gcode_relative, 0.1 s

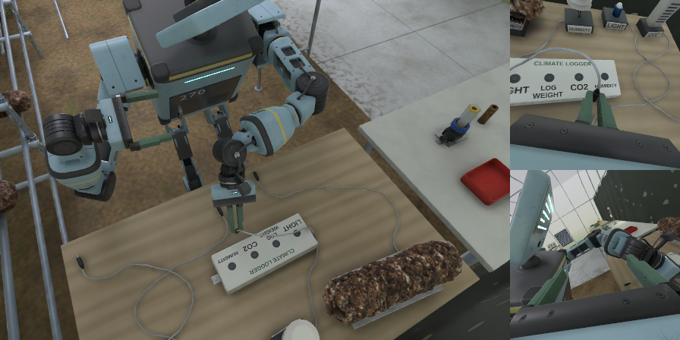R 366 -205 1213, 8 99 -9, 96 -10 -25, 110. L 607 -123 972, 62 -22 -75, -28 -96 5, 10. Base. Camera 929 -266 1768, -48 29 -83, 46 89 3

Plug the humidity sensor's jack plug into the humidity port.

T2 G91 G1 X9.6 Y-10.0 Z-2.7 A-0.7 B-3.8 C-0.7 S0.0
